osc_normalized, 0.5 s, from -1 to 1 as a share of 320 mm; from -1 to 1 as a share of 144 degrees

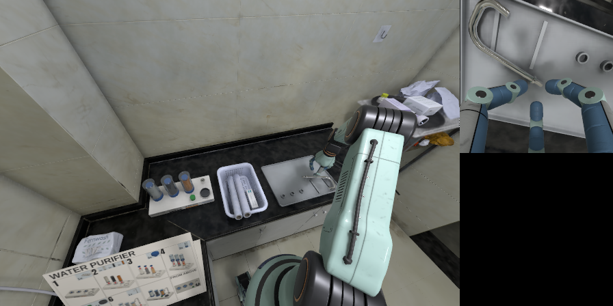R 405 -422 114, -1 2 -100, 21 98 1, 27, tips 0 -21 147, 19 11 146, -19 11 147. Base. Head -16 48. Camera 46 189 827, 65 -18 -74, -27 -96 0

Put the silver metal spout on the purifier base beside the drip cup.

[-0.036, -0.323, -0.124, -0.001, 0.000, 0.017, 0.62, 0.000, 0.000, 0.000, 0.000, 0.000, 0.000, 0.000, 0.000, 0.000, 0.000, 0.000, 0.000, 0.000, 0.000]
